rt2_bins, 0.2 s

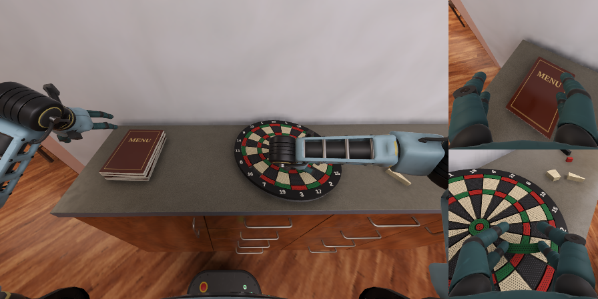R 483 -294 87, 38 -65 -66, -80 -59 13, 42, tips 19 -29 131, 19 29 131, -19 32 131, -19 -32 131. L 511 436 217, 61 35 -71, 50 -87 0, 112, tips 19 66 131, 19 -66 131, -19 -66 131, -19 66 131. Base. Head 0 47. Camera 134 2 522, 68 0 -73, 0 -100 0

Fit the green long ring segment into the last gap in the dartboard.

0 128 128 128 128 128 128 158 128 128 128 128 128 128 128 128 128 128 128 128 128 128 128 128 128 128 0 128 128 128 128 128 128 128 128 128 128 128 128 127 163 128 128 128
